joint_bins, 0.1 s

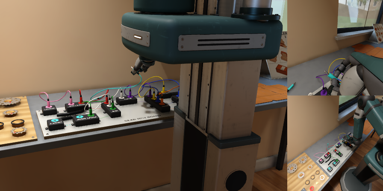R joints 104 59 134 -67 51, -12 -443 148, 36 -52 -77, -79 -61 5, 0, tips 18 37 105, 19 55 108, 7 45 63. Torso joints 823. Base. Camera 330 657 426, -31 -90 -31, -95 32 2

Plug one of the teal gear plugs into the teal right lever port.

128 128 128 128 128 1 128 128 128 128 128 128 128 128 128 128 128 128 128
